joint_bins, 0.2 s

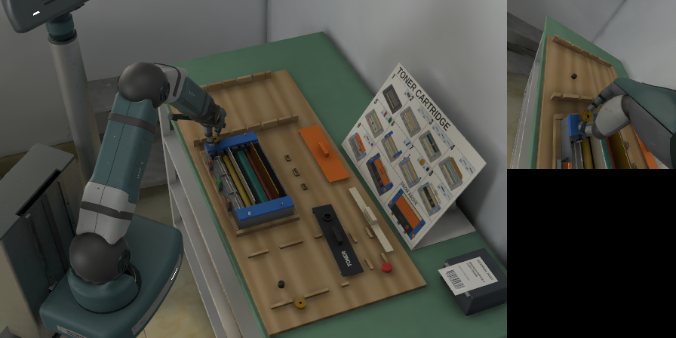R joints -94 42 98 2 0, -1 620 82, 0 0 -100, -7 100 0, 14, tips 15 27 124, 15 67 125, 6 45 69. Torso joints 674. Base. Camera 675 -641 1386, -29 65 -71, 92 40 0

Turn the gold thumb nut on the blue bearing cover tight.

128 128 128 128 128 47 123 129 128 134 128 128 128 128 128 128 128 128 128
